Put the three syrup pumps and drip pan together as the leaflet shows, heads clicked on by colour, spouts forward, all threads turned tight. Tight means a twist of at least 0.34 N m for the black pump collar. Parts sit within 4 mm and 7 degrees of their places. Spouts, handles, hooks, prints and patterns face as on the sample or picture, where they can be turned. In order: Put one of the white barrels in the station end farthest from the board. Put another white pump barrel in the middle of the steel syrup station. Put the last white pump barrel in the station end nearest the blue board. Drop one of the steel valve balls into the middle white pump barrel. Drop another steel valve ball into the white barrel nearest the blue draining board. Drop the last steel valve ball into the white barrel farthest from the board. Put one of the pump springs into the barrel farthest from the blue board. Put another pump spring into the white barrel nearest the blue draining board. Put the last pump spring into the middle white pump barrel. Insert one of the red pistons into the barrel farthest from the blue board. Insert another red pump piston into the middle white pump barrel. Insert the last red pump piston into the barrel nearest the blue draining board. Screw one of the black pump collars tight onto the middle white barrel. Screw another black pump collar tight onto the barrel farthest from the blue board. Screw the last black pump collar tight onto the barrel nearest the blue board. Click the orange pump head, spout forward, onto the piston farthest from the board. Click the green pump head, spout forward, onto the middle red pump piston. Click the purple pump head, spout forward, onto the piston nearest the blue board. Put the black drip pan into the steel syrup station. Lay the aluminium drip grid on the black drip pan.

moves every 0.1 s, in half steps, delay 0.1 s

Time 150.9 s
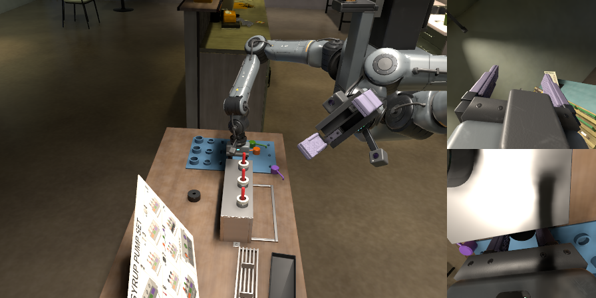C532 R522728581502600493401503510051e541614643 L542563368448478417441580516094e649554406

R501404498e510446518
R500414496500498500500e509456512 Le500500500
R501428487500490500500
R503438476502482501500
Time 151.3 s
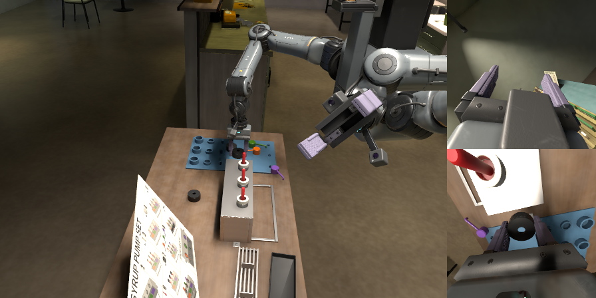C532 R522707580502600493400502508051e543604646 L542563368448478417442580516094e649554406

R502442462502472501500
R501442452502466501500
R501446444502466501500
R502454443501466503500
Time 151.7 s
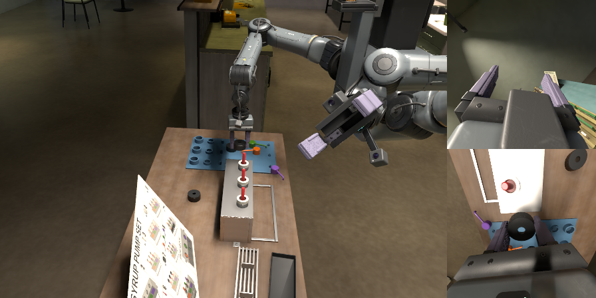C532 R523694571502600495401501486051e539597639 L542563368448478417441580516094e649554406

R504466448501466503500
R503476457502464501500
R502484459502464501500e480476452
R501490456502464501500e479480450
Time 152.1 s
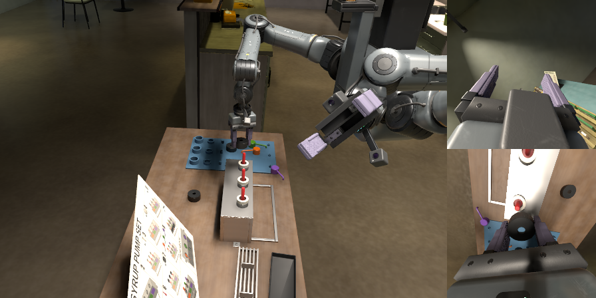C532 R523688561502600496407500464051e535594632 L542563368448478417441580516094e649554406

R502494454502464501500
R502498454502464501500
R502500459501466503500
R501502463501466503500
